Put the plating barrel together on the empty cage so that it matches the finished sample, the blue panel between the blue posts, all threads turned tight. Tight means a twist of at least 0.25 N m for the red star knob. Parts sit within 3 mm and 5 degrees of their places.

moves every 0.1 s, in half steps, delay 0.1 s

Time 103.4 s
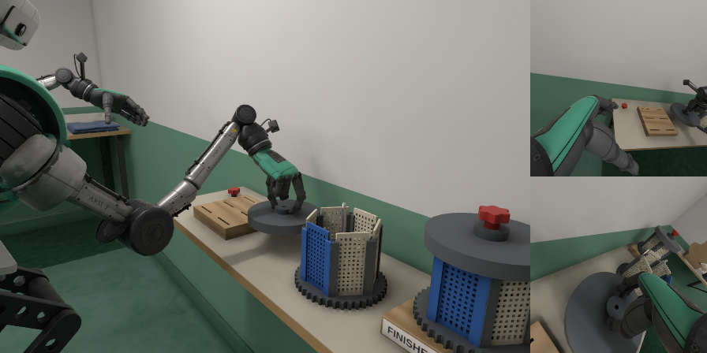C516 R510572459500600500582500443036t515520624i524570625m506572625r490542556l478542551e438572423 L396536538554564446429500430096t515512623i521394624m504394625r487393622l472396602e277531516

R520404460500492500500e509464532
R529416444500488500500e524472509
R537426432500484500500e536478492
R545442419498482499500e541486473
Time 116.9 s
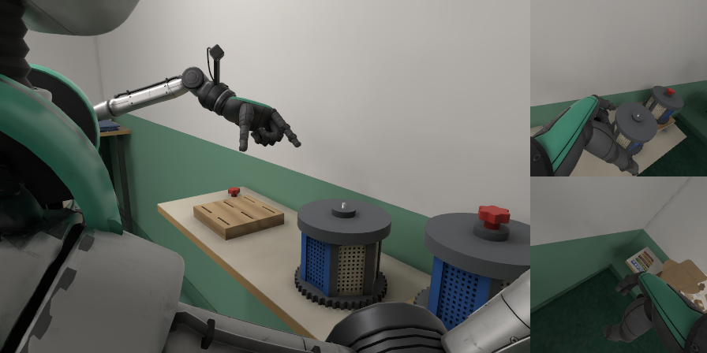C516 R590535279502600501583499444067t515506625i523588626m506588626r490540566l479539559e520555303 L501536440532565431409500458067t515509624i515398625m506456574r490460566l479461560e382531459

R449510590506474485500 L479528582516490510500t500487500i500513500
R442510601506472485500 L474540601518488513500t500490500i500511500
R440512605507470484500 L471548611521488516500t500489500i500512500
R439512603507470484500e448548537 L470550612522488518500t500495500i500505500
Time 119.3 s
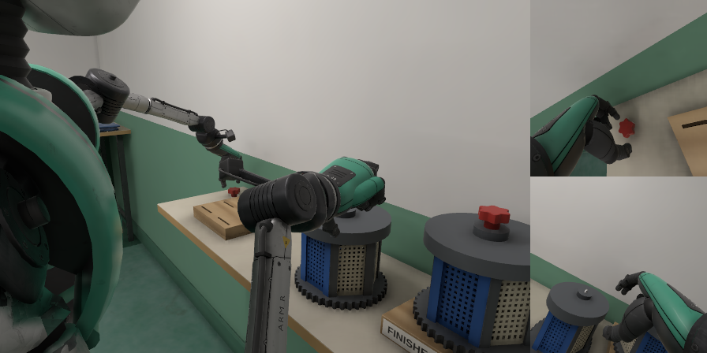C516 R529555386529569567546429553069t515505625i523589626m506589626r490540566l479539559e489584270 L472588548500600500436500423032t515485624i515421625m506456575r490460567l479461560e409515465

R506542498512446470500
R508544501513452474500
R513546510511464481500
R517546517506478488500
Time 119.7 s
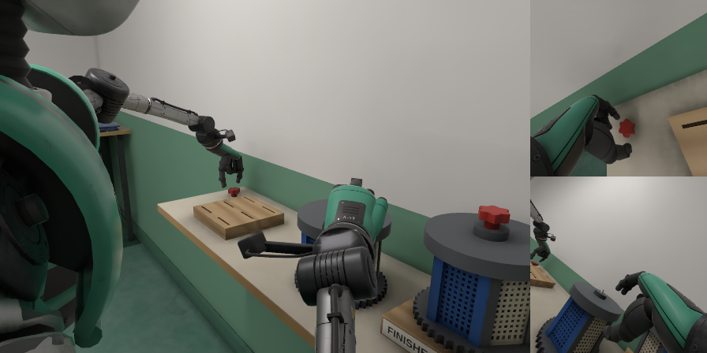C516 R529562387518559578517420557069t515505625i523589626m506589626r490540566l479539559e501567255 L472588548500600500436500423032t515485624i515421625m506456575r490460567l479461560e408515465

R513540523502490493500
R508530519
R502514512
hold
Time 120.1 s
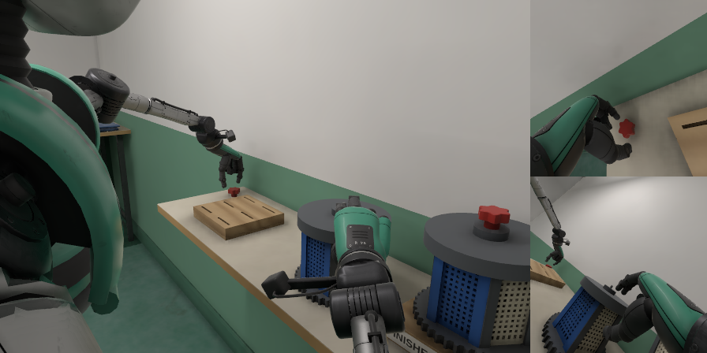C516 R531569392515557581510418556069t515505625i523589626m506589626r490540566l479539559e505564257 L472588548500600500436500423032t515485624i515421625m506456575r490460567l479461560e409515465

hold
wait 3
R502500499
hold
R502500499
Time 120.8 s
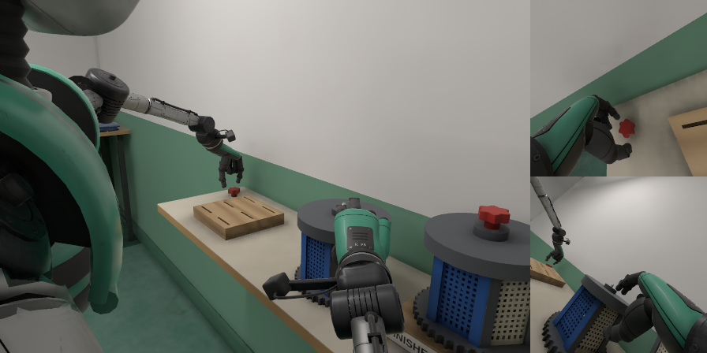C516 R531569392515557581510418556069t515505625i523589626m506589626r490540566l479539559e505564257 L472588548500600500436500423032t515485624i515421625m506456575r490460567l479461560e408515465

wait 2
L505506506
L510514510
L510524510
L508526507
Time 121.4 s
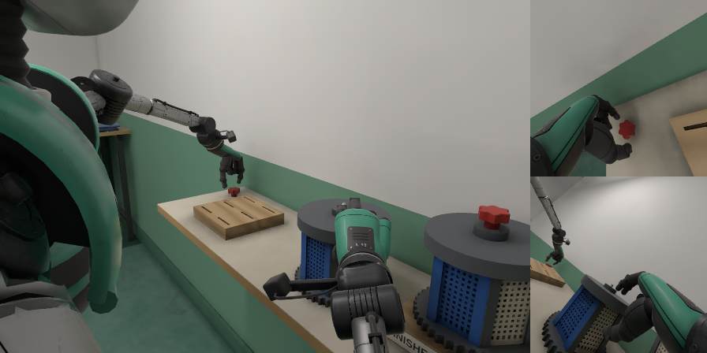C516 R531569391515557581510418556069t515505625i523589626m506589626r490540566l479539559e505564257 L473590549500600500436500423032t515485624i515421625m506456575r490460567l479461560e412517465

L503526503
L501520502
L500512500
L500504500
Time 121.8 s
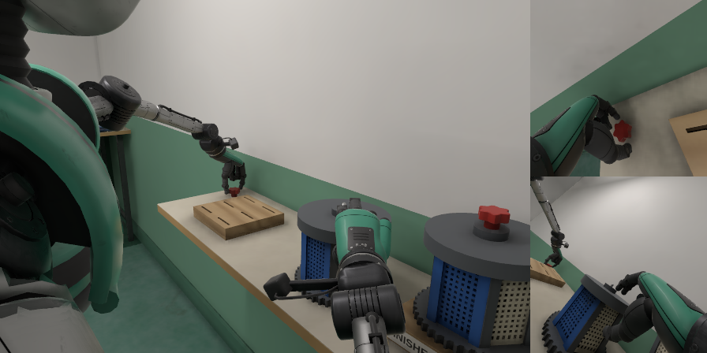C516 R531569392515557581510418556069t515505625i523589626m506589626r490540566l479539559e505564257 L473595549500600500436500423032t515485624i515421625m506456575r490460567l479461560e415520465

hold
hold
L500498500500498500500t500494500i500506500
Lt500489500i500511500
Lt500488500i500512500
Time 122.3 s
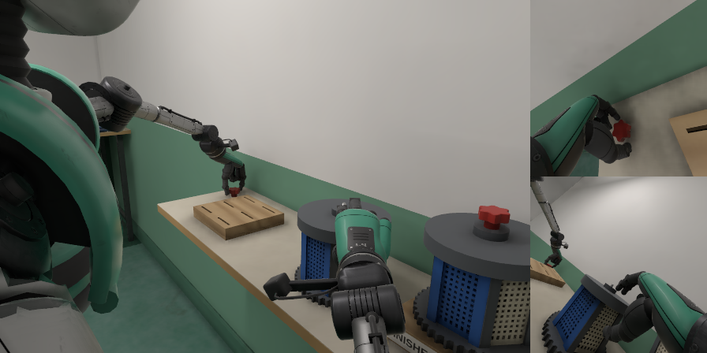C516 R531569392515557581510418556069t515505625i523589626m506589626r490540566l479539559e505564257 L474596550500600500437500422024t515480625i515426626m506456575r490460567l479461560e415519465

Lt500489500i500511500
Lt500497499i501505499m500500499r500500499
Lt501491497i502511497m500500497r500500497l500500498
Lt502484495i503517494l501500497
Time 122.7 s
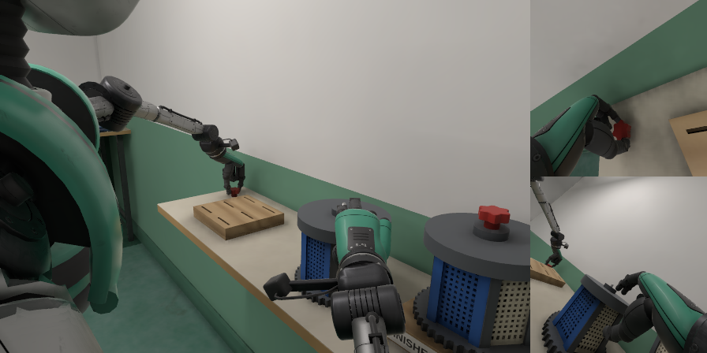C516 R531569392515557581510418556069t515505625i523589626m506589626r490540566l479539559e505564257 L474595549500600500437500422019t515478625i515430626m506456573r490460565l479461559e415519465

Li502515496m500500497r500500497
Lt501481496i502517496m500500497r500500497l501499497
Lm500500497r500500497
Lt501482496m500500497r500500497l500500498
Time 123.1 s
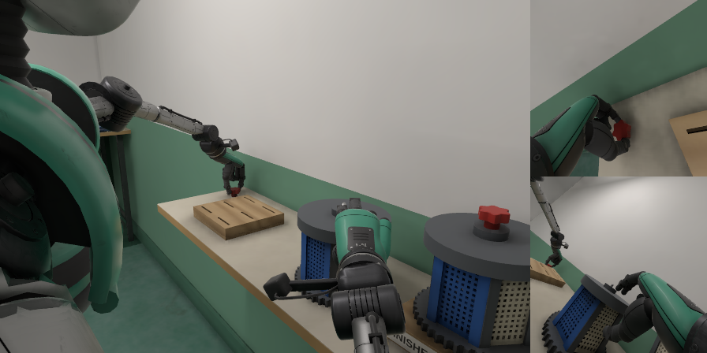C516 R531569392515557581510418556069t515505625i523589626m506589626r490540566l479539559e505564257 L474596549500600500437500422018t515476624i515430626m506456569r490460562l479460555e415519465

Li502518495m500500497r500500497l500500498
hold
Lm500500497r500499497l500499498
hold
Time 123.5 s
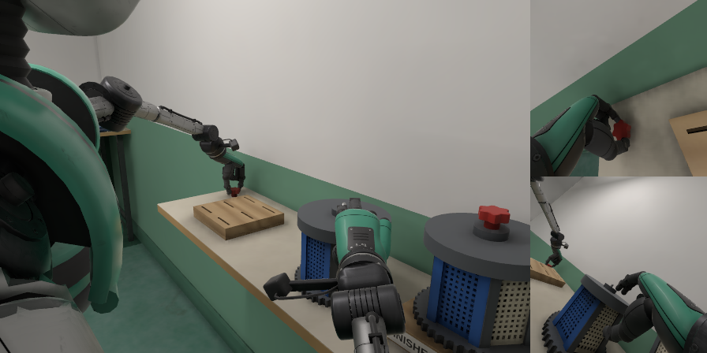C516 R531569392515557581510418556069t515505625i523589626m506589626r490540566l479539559e505564257 L474596549500600500437500422018t515476624i515430626m506456566r491460559l479460553e415519465

Lm500500497l500499498
Lm500499498r499499499
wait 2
Lr500498499l500499500
hold
L500498497
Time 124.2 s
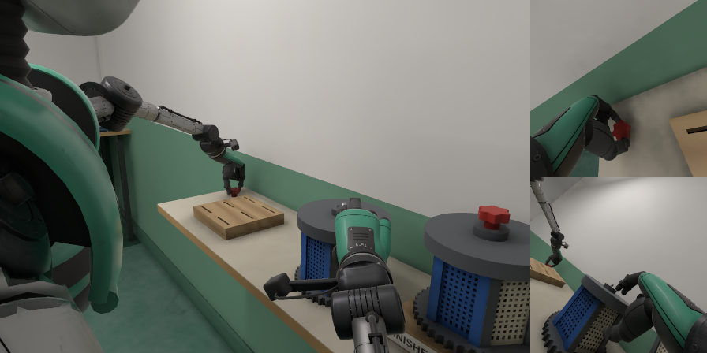C516 R531569392515557581510418556069t515505625i523589626m506589626r490540566l479539559e505564257 L474596549500600500437500422018t515476624i515430626m506455563r490457556l478458551e415519465

hold
hold
hold
R497510500 L498480501
R493518501 L499456496503500500500
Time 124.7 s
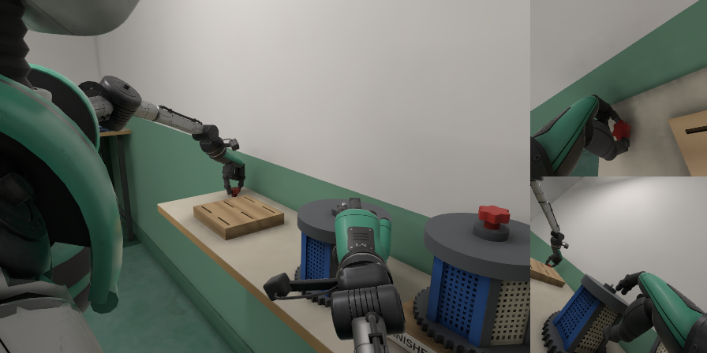C516 R531569392515557581510418556069t515505625i523589626m506589626r490540566l479539559e505564257 L474595549500600500437500422018t515476624i515430626m506455563r490457556l478458551e414519465

R493514501 L504436476507500497500
R496504498 L512432452512502490500e405474494
L519444431517504486500e384512491
L526458420522504482500e385552485
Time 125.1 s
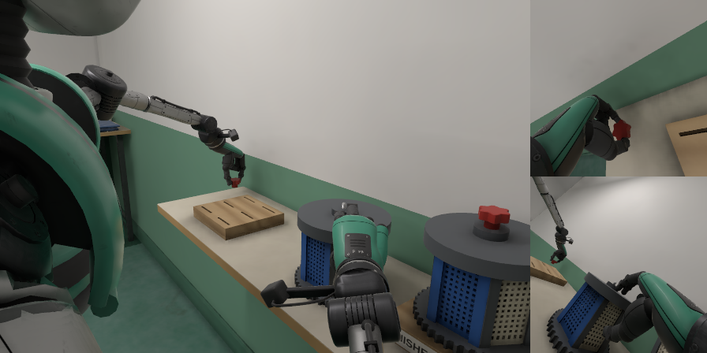C516 R530572392515557581510418556069t515505625i523589626m506589626r490540566l479539559e504565257 L476583543505600506436508423018t515476624i515430625m506455563r490457556l478458551e398515464

R498500501 L532470410525504480500e400580478
L540470396527506476500e415610468
L542462386531506475500
L546456378533508471500
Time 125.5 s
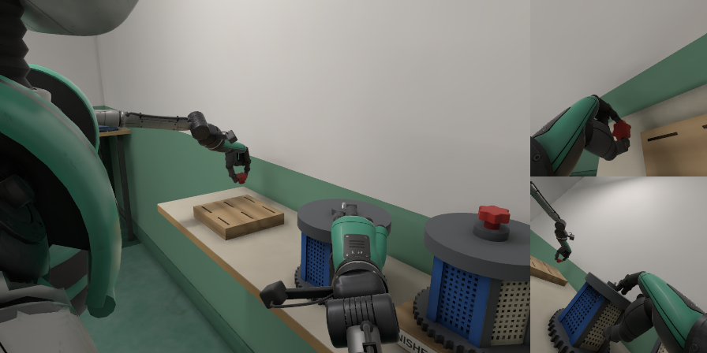C516 R530572392515557581510418557069t515505625i523589626m506589626r490540566l479539559e504566257 L483576525519595523437530429018t515476624i515430625m506455563r490457556l478458551e381534458

L539458379533506474500
L541460379528504477500
L544462382523502481500e501538486
L547466383514500486500e521508506
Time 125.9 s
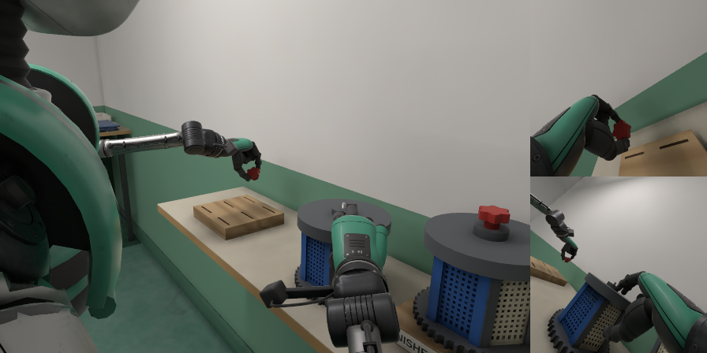C516 R530572392515557581510418556069t515505625i523589626m506589626r490540566l479539559e504566257 L492566502536583542442555440018t515476624i515430625m506455563r490457556l478458551e377548452

L548468387507496492500e538478528
L541472408500496500500e551458538
L532480431495494504500e550454537
L526486446494494505500e552486523
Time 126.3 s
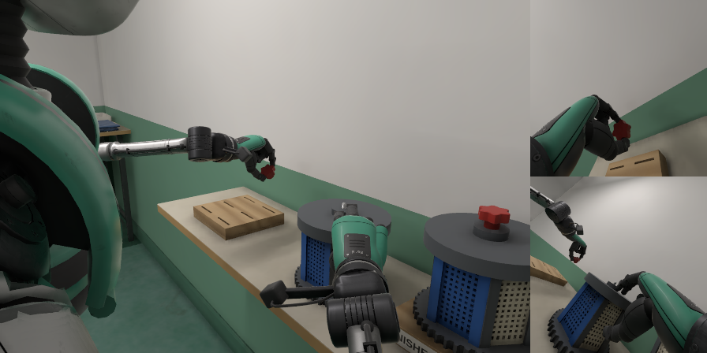C516 R530572392515557581510418556069t515505625i523589626m506589626r490540566l479539559e504566257 L501560481539580546446560441018t515476624i515430625m506455563r490457556l478458551e386542458

L527484445491494505500e559536506
L536480430486494508500e592580490
L548476413480492514500e627592479
L558472399475490517500e661578470
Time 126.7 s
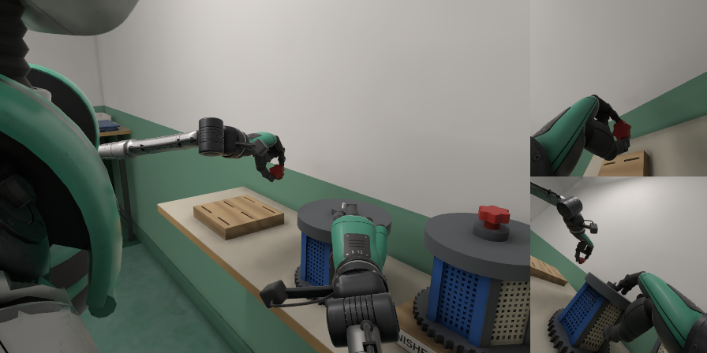C516 R530572392515557581510418557069t515505625i523589626m506589626r490540566l479539559e504565257 L507557469533585542447553434018t515476624i515430625m506455563r490457556l478458551e403554457

L563468393474488519500e678550459
L555470402477488516500e657522456
L541476426482490512500e615502461
L528482446486492508500e580492472
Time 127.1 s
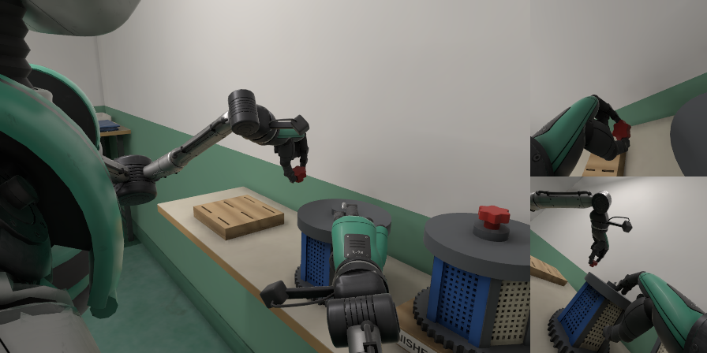C516 R530572392515557581510418556069t515505625i523589626m506589626r490540566l479539559e504565257 L519552449520594528448534422018t515476624i515430625m506455563r490457556l478458551e434560450

L526486453488494507500e554440510
L525488454486494508500e542396536
L526484453485492510500e540366537
L532484444482490512500e551374513
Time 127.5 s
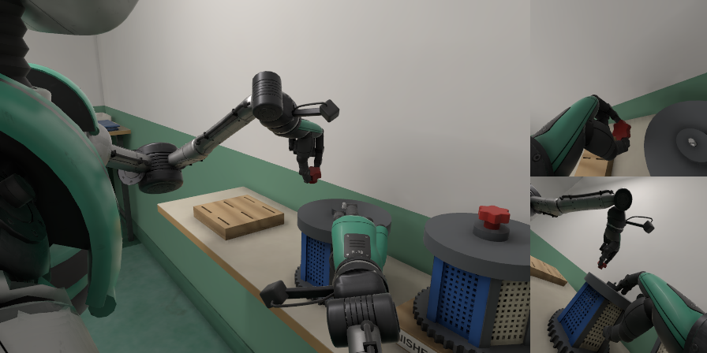C516 R530572392515557581510418556069t515505625i523589626m506589626r490540566l479539559e504566257 L524550438513597520450524417018t515476624i515430625m506455563r490457556l478458551e444543453

L537480437482488512500e558388489
L542488428477488513500e565414468
L544496421477488513500e566434454
L535514438482492509500e548458464
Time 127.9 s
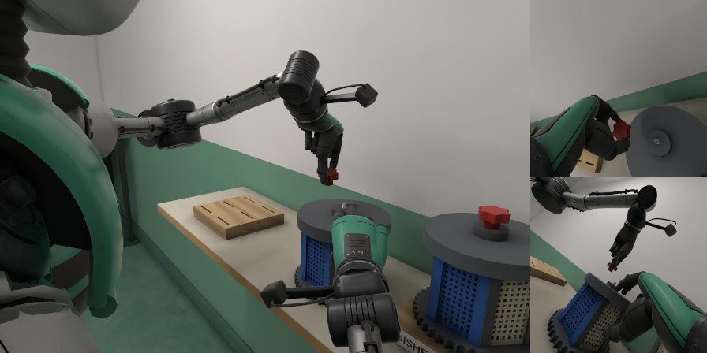C516 R530572392515557581510418556069t515505625i523589626m506589626r490540566l479539559e504565257 L533548422502600505456505411018t515476624i515430625m506455563r490457556l478458551e457525448

L518528468491496505500e519478485
L505528493496498501500e500494500
L498512501
L498502501
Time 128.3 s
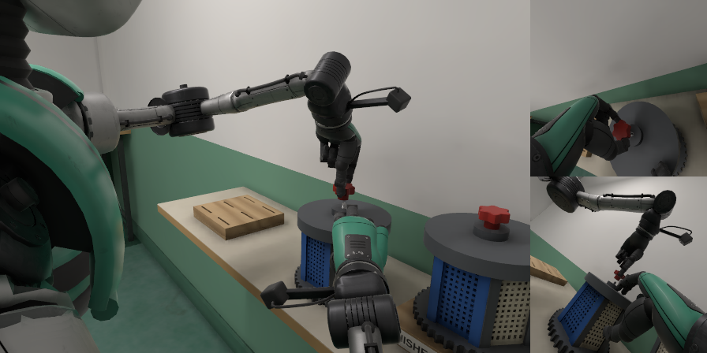C516 R530572392515557581510418556069t515505625i523589626m506589626r490540566l479539559e504565257 L536552417500600500457500410018t515476624i515430625m506455563r490457556l478458551e459522446

hold
hold
R500502500
R500506500
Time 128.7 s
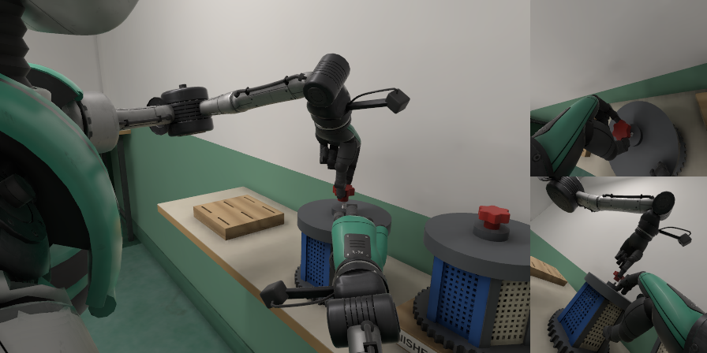C516 R530572392515557581510418556069t515505625i523589626m506589626r490540566l479539559e504565257 L536552417500600500457500410018t515476624i515430625m506455563r490457556l478458551e459522446

R500512500
R500514500
R500516500
R500516500
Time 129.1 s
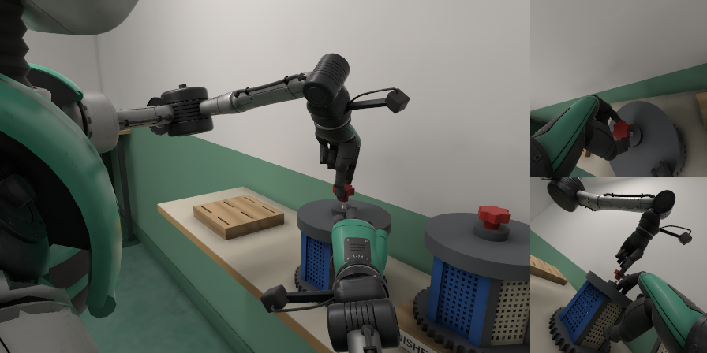C516 R530573391515557581510418556072t515505625i523591625m506591625r490540566l479539559e504566257 L535552417500600500457500410018t515476624i515430625m506455563r490457556l478458551e459522446

R500516500
Ri501495500m500496500
Ri501494500m500494500
Ri501492500m500493500
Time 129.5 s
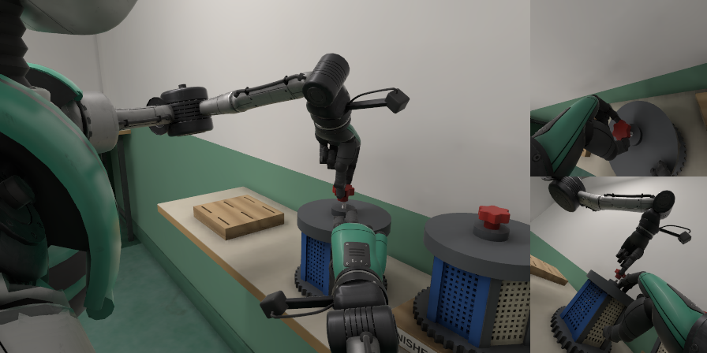C516 R530574391515556582510417555074t515504625i524593625m506593625r490540566l479539559e503566257 L535552417500600500457500410018t515476624i515430625m506455563r490457556l478458551e459522446

Rm500492500
Ri500491501m500491500
R501514502i500491501 L502498499497500500500
Ri500490501m500490500 L503498495494500499500e497492503
R500516500i500489501 L503500495494500499500e497490503
R500518500m500489500
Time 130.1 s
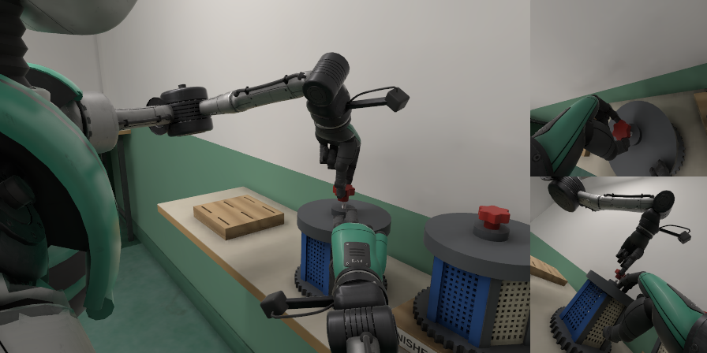C516 R530574392515556582510417555073t515504625i524592625m506592625r490540566l479539559e503566257 L536552416500600498457498410018t515476624i515430625m506455563r490457556l478458551e459521446

Ri500489501
Ri499488501m500489500
Ri499487501m500488500
hold
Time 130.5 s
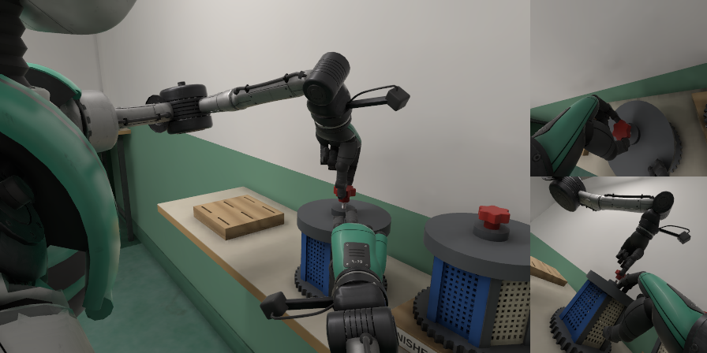C516 R530574392515555582510417554073t515504625i524592625m506592625r490540566l479539559e503566257 L536552416500600497457498410018t515476624i515430625m506455563r490457556l478458551e459521446

Ri500486500m500487499 L501498502
Le497486503
Ri500486500m500487499 L501500502
Ri500486500m500487499 L501504502e495484504
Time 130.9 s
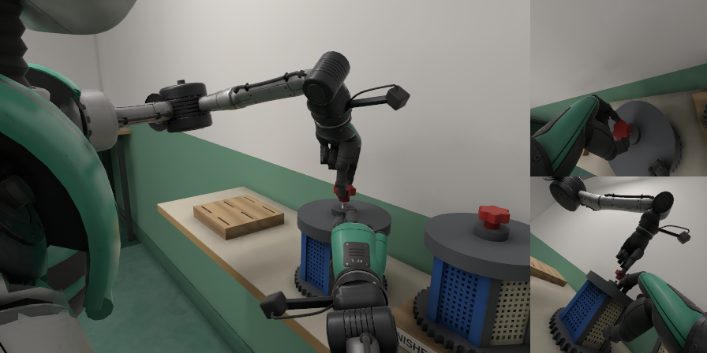C516 R530574392515555582510416554072t515504625i524591625m506591625r490540566l479539559e503566257 L536552416501600497457498410018t515476624i515430625m506455563r490457556l478458551e458519447

L501510502e495488504
R500518500i499485500m500486499 L501510502e495486504
L500512500e497490503
L501510502e497494503
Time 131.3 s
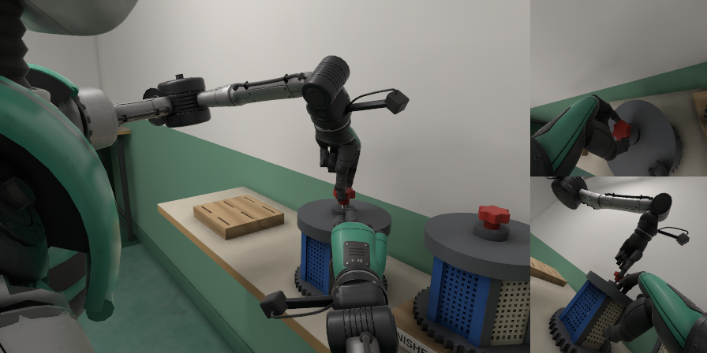C516 R530574392515555582510416554071t515504625i524590625m506590625r490540566l479539559e503567257 L536554416501600497457498410018t515476624i515430625m506455563r490457556l478458551e458517447

Le498496501
L501500502
hold
Ri500485501m501487500
hold
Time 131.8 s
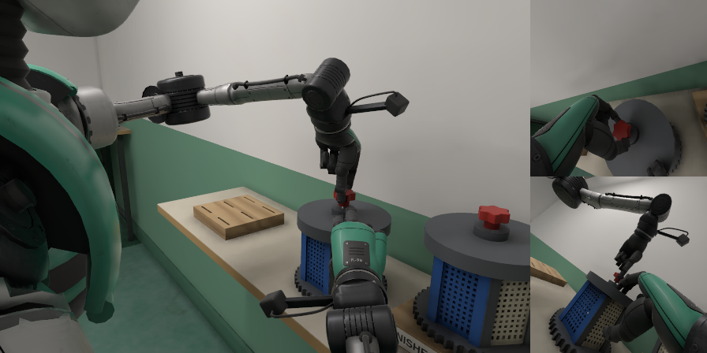C516 R530573392515555582510416554070t515504625i524589626m507589626r490540566l479539559e503567257 L536554416500600497457498410019t515477624i515431625m506455563r490457556l478458551e458516447

Ri500485500
Rm500487499
L501502502500504500500
L501502502502538499500
L503504500503578500500
R500520500i499487500 L500504500501604502500
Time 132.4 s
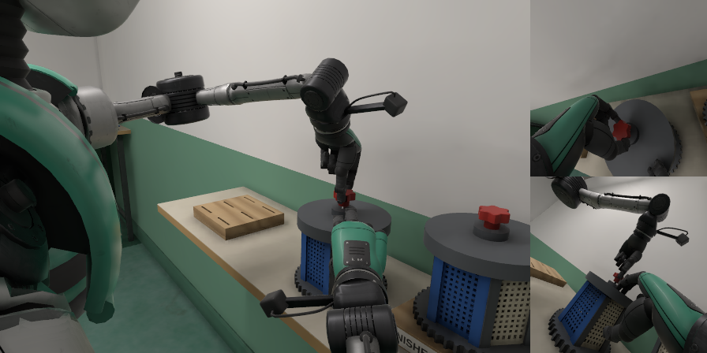C516 R530573392515555582510416554070t515504625i524589626m507589626r490540566l479539559e503567257 L536554416500600499436499423019t516477624i515431625m506455563r490457556l478458551e453517451

L500504500498610501500
Ri499487499m500488498 L500506500497612500500e432518540
L502506499497612500500
Rm500489498 L502506499496612501500t499483495
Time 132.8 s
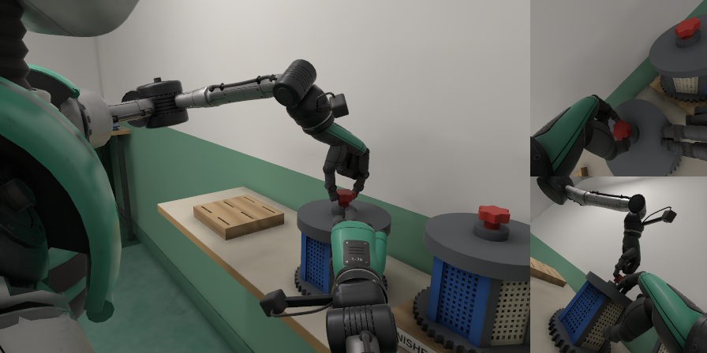C516 R530573392515555582510416554069t515504625i524588625m506589625r490540566l479539559e503567257 L536554416500600501402500478019t516476624i514431625m506455563r490457556l478458551e440520459

L500506500496612501500
L500504500496614501500e502518499
Ri500488500 L500504500496614501500
Rm500490499 L502502499496612501500
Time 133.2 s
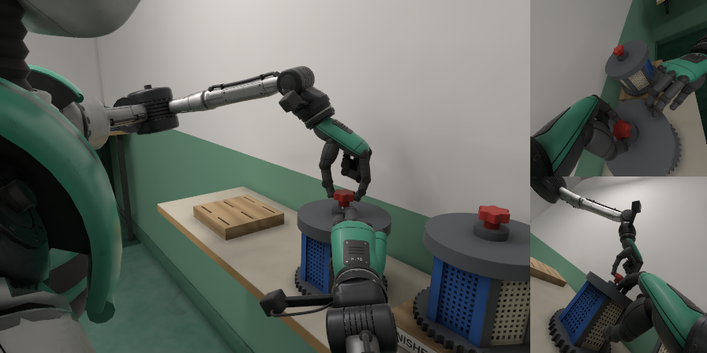C516 R530573392515555582510417554069t515504625i524588625m506588625r490540566l479539559e503567257 L536554416500600501415500552018t515476624i514430625m506455563r490457556l478458551e440523458

L502502499496612501500
L503500500496612501500
Rm500490500 L503500500497612500500e588492437
Ri499489501 L503498500498612501500
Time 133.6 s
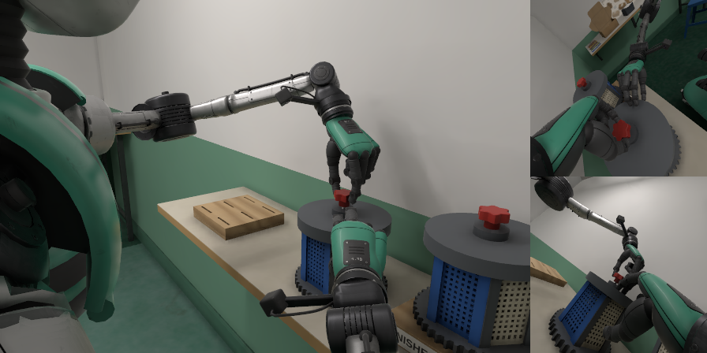C516 R530573392515555582510417554069t515504625i524589625m506589625r490540566l479539559e503567257 L536555416501600500483501599018t515476624i515430625m506455563r490457556l478458551e455526449

L501496502500606500500
Rm500490500 L502496499498572501500
L502496499501532502500
Rm500490499 L501496502501508502500
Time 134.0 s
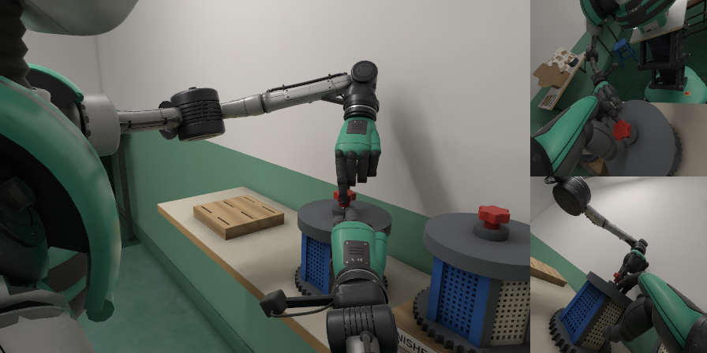C516 R530574392515555582510416554070t515504625i524589626m506589625r490540566l479539559e503566257 L536555416501600499533501594019t515477624i515431625m506455563r490457556l478458551e467523438

hold
Ri500488500
hold
L501500502
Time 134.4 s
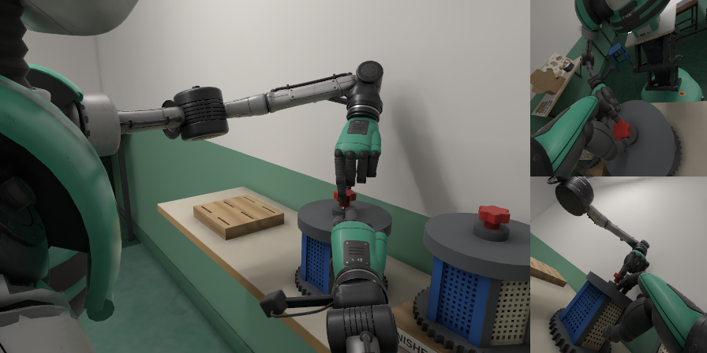C516 R530573392515555582510417554070t515504625i524589626m506589625r490540566l479539559e503566257 L536555416500600499535500594019t515476624i515430625m506455563r490457556l478458551e468522437

hold
hold
hold
Ri499488499m500491499
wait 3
Rm500491500 Lt499487498i502514497
Ri500488500 L501500502t500496499i501505499
Lt500501500i500499500
Lt500501500i500499500
Lt500502500i500499500
Ri499488501 Lt500502500i500498500
Lt500506500i500494500m500500502r500501501l500501501
Lt500505500m500501506r500500503l500500503
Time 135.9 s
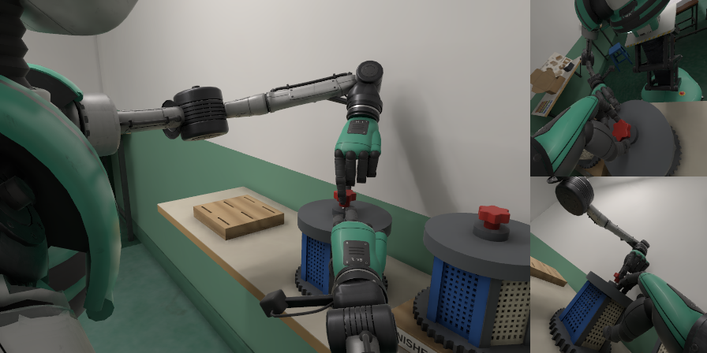C516 R530574392515555582510417554070t515504625i524590625m506590625r490540566l479539559e503567257 L536555416500600500534500594023t515479624i514427626m506455563r490457556l478458551e468522437

Li500497500m500502507r500501504l500501504
Lm500501507r500503504l501503504
Ri500487500 L500502500500492500500m500500505r500502505l501502505
L502502499502454499500r500500504
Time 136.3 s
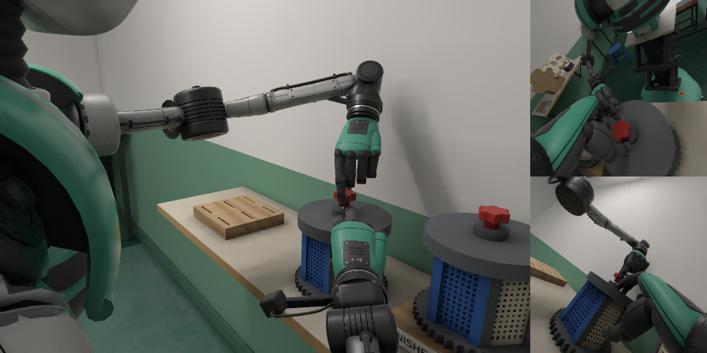C516 R530574392515555582510417554070t515504625i523590626m506590625r490540566l479539559e503566257 L536555416500600500534500594029t515484624i514422626m506457571r490460561l478461556e467522438

L500500500502410499500m500499502r500499503
Rm500490500 L500500503502384499500r500500502l500500502e405522587
L498502501500378500500m500500501
L500504500500378500500r500501501
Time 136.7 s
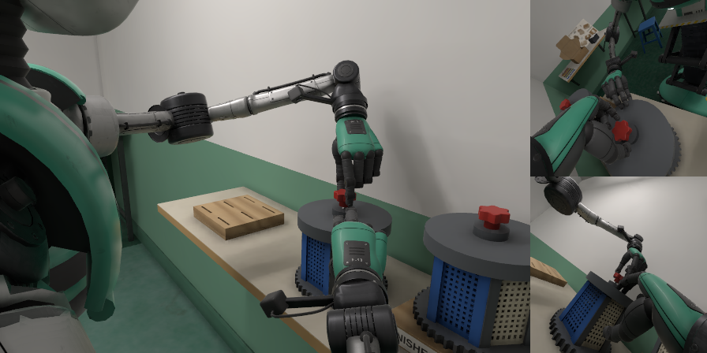C516 R530574392515555582510417554070t515504625i524589625m506589625r490540566l479539559e503566257 L536555416500600501475499597029t515484624i514422626m506456574r490459565l478461559e451526452

L502504499499376498500e417490549
L501502502500378497500r500500501
L501500502500382497500
L501500502502384499500
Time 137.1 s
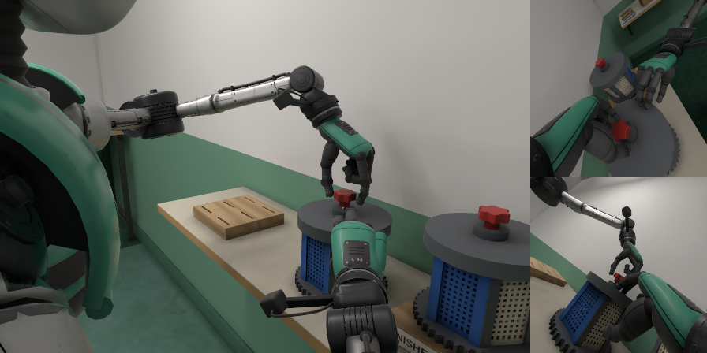C516 R530574392515555582510417554070t515504625i524589625m506589625r490540566l479539559e503566257 L536555416500600500412500547029t515484624i514422626m506457574r490460566l478461560e438523459

L503500500503382497500
L503500500504380499500e537476483
Rm500491499 L503498500504380499500
L503498503504378499500
